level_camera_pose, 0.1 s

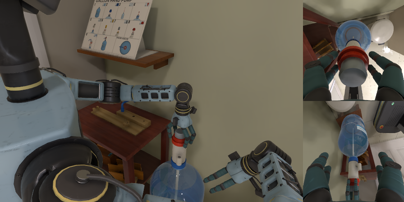R 247 559 483, -31 84 45, -83 0 -56, 112, tips 19 -66 131, 19 66 131, -19 66 131, -19 -66 131. L 121 540 675, 0 100 0, 65 0 -76, 70, tips 19 43 131, 19 -43 131, -19 -43 131, -19 43 131. Base. Camera 1453, -1 46 89, 100 1 0
R562640371469584545417500444112t500500500i500500500m500500500r500500500 L530635419500600500565500424070t500500500i500500500m500500500r500500500 B500500500

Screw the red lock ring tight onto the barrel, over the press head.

L530635419500600500588500452069r500501500
